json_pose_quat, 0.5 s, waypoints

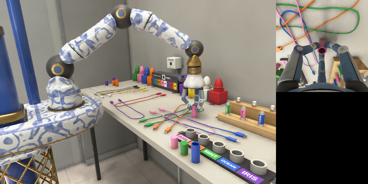R 547 -291 51, 0 -1 -100, 86 -50 0, 19, tips 0 -17 147, 16 8 149, -16 8 148. Base. Camera -71 -895 360, 47 84 -26, 86 -50 -7
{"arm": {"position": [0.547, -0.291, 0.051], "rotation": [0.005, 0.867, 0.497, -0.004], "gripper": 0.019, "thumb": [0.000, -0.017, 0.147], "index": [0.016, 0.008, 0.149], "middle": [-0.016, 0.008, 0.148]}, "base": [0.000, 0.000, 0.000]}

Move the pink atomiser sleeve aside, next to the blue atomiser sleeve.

{"arm": {"position": [0.546, -0.292, 0.085], "gripper": 0.005, "thumb": [0.000, -0.013, 0.147], "index": [0.010, 0.007, 0.144], "middle": [-0.010, 0.006, 0.145]}}
